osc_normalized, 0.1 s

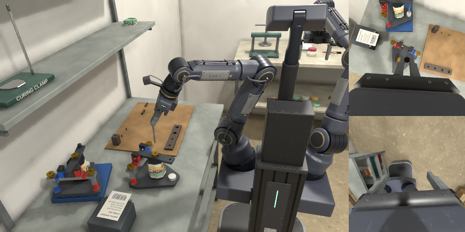R 417 -154 311, 0 0 -100, 0 -100 0, 110. L -178 457 266, -9 48 -87, 98 19 1, 14. Base. Camera -953 124 799, 81 26 -53, 27 -96 -7

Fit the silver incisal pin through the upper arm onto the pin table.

[0.000, 0.000, 0.000, 0.000, 0.000, 0.000, -1.00, -0.057, -0.112, -0.023, 0.000, 0.000, 0.000, 0.84, 0.000, 0.000, 0.000]
